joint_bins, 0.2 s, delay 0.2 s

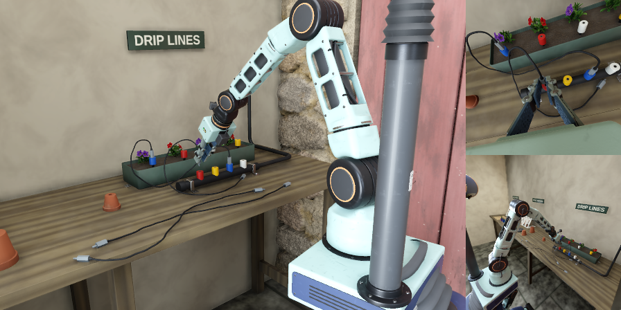R joints 21 20 11 110 -19 9 16, 646 -125 115, 65 -12 -75, -19 -98 0, 13. Torso joints 244. Base. Camera -280 740 471, 65 -71 -27, -75 -67 -2

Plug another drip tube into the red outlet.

126 129 125 130 127 125 129 1 128 128 128 128
